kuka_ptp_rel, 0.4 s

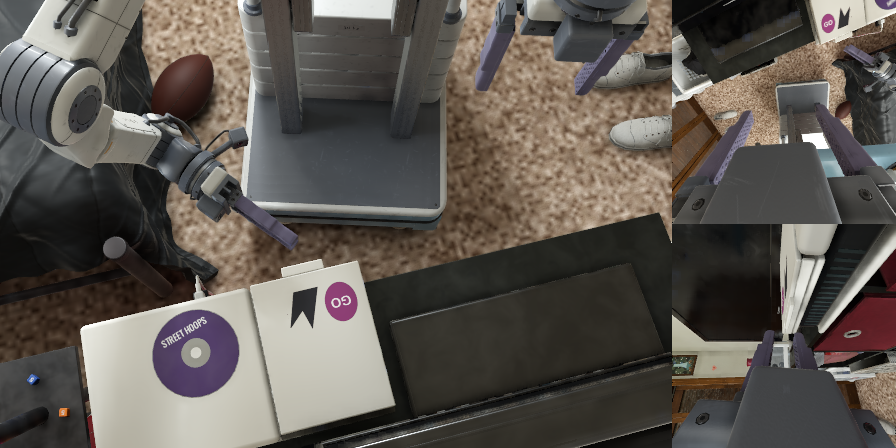R joints 23 89 113 101 89 -109, 644 -81 93, 54 83 -9, -9 -5 -99, 24. L joints -4 -3 108 0 75 4, 588 162 475, 0 0 -100, 0 -100 0, 80. Torso joints 939. Camera 899 -11 1025, -29 0 -96, -4 100 1

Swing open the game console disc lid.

R: PTP_REL {A1 -0.53, A2 0.79, A3 -0.63, A4 0.82, A5 0.89, A6 -0.20}
